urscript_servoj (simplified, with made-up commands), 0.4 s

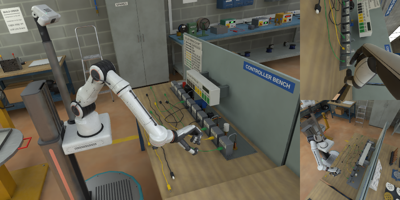R joints 47 38 103 -71 -60 11, 657 -360 119, 63 -32 -71, 58 79 17, 11, tips 24 44 155, 25 90 156, 9 62 103, -14 58 92, -31 56 84. Torso joints 546. Base. Camera 278 -1170 912, 15 87 -47, 97 -22 -11
servoj([0.8232, 0.6668, 1.7923, -1.2420, -1.0533, 0.1836])
rq_move(235)
set_thumb([0.024, 0.044, 0.155])
set_index([0.025, 0.090, 0.156])
set_middle([0.009, 0.062, 0.103])
set_ring([-0.014, 0.058, 0.092])
set_little([-0.031, 0.056, 0.084])
set_torso([0.546])
set_base([0.000, 0.000, 0.0000])

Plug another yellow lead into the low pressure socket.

servoj([0.8891, 0.5136, 2.0133, -1.1095, -0.8595, 0.0831])
set_index([0.025, 0.089, 0.156])
set_middle([0.009, 0.062, 0.106])
set_ring([-0.014, 0.058, 0.093])
set_little([-0.030, 0.056, 0.084])
set_base([0.000, 0.000, -0.0001])
